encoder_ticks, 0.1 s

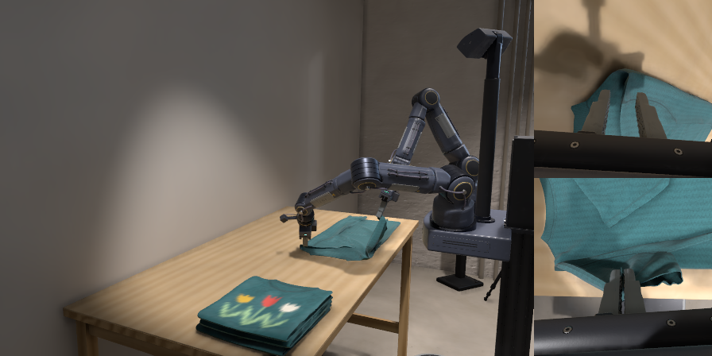R joints -38 39 0 125 -69 21 99, 364 18 151, 30 15 -94, 7 -99 -14, 3. L joints 38 69 40 70 -30 43 18, 619 209 55, 22 -54 -81, 30 -75 58, 29. Torso joints 585. Base. Camera -111 1884 604, 47 -87 -16, -88 -48 0
1614,2494,2046,3474,1264,2281,3170,3,2479,2831,2507,2847,1710,2536,2251,29,585,0,0,2048

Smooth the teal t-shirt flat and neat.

1614,2494,2045,3474,1263,2280,3171,0,2447,2781,2495,2851,1672,2610,2274,35,585,0,0,2048
